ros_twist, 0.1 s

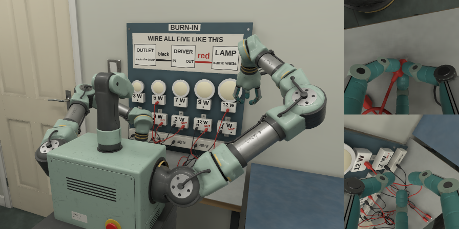R 502 -328 373, 56 1 -83, -83 -2 -56, 23, tips 0 -19 147, 17 10 146, -17 10 147. L 395 113 25, -4 11 -99, -35 93 12, 7, tips 0 9 143, 12 -4 145, -12 -5 145. Base. Camera -505 -367 583, 91 32 -28, 34 -94 2

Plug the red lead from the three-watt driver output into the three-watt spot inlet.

right_twist: {linear: {x: 0.000, y: 0.000, z: 0.000}, angular: {x: 0.00, y: 0.00, z: 0.00}}
right_gripper: {position: 0.023}
right_thumb: {thumb_x: 0.000, thumb_y: 0.000, thumb_z: 0.000}
right_index: {index_x: 0.000, index_y: 0.000, index_z: 0.000}
right_middle: {middle_x: 0.000, middle_y: 0.000, middle_z: 0.000}
left_twist: {linear: {x: 0.001, y: 0.040, z: 0.060}, angular: {x: 0.03, y: -0.06, z: -0.08}}
left_gripper: {position: 0.000}
left_thumb: {thumb_x: 0.000, thumb_y: 0.000, thumb_z: 0.000}
left_index: {index_x: 0.000, index_y: 0.000, index_z: 0.000}
left_middle: {middle_x: 0.000, middle_y: 0.000, middle_z: 0.000}
cmd_vel: {linear: {x: 0.000, y: 0.000}, angular: {z: 0.00}}
